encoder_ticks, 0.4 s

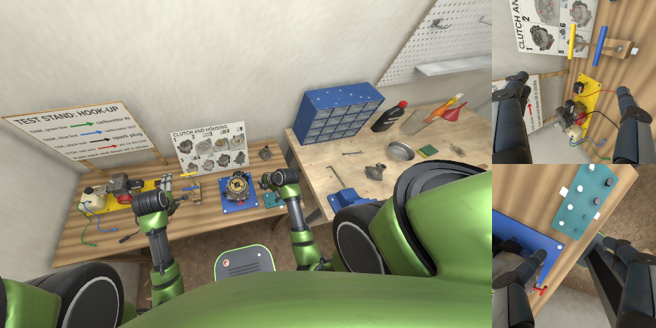R joints 2 -16 121 21 -78 141, 389 -201 964, -9 -7 -99, -78 -61 11, 83, tips 0 -51 145, 12 50 147, -12 49 147. L joints 4 -18 136 0 -109 0, 446 247 1077, 76 5 -64, -64 -4 -76, 126, tips 0 75 145, 12 -74 147, -12 -74 147. Torso joints 772. Base. Head -12 58. Camera 99 -15 1764, 52 -11 -85, -21 -98 0
2066,1863,3425,2289,1157,3651,83,0,-51,145,12,50,147,-12,49,147,2097,1847,3597,2049,813,2044,126,0,75,145,12,-74,147,-12,-74,147,772,0,0,2048,1912,2709

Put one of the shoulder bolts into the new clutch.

2307,1819,3336,2423,1244,3423,45,0,-31,130,12,29,131,-12,29,131,2096,1847,3597,2049,813,2045,126,0,75,145,12,-74,147,-12,-74,147,772,0,0,2048,1912,2709
